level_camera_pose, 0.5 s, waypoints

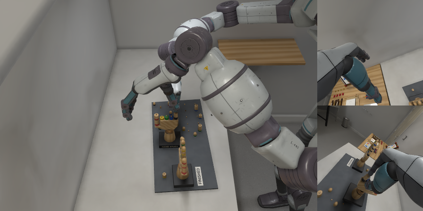R 24 981 1008, -2 99 -15, -2 -15 -99, 10, tips 22 37 153, 24 79 155, 8 55 93. L -53 644 654, 0 100 0, 99 0 13, 119, tips 22 14 152, 30 -130 154, 6 -130 154. Base. Camera 1215, -4 69 72, 100 5 0
R506745502498599485498485401010t500500500i500500500m500500500 L487661414500600500599500513119t500500500i500500500m500500500 B500500500

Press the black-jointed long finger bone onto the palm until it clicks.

R506748502499599485498485401010
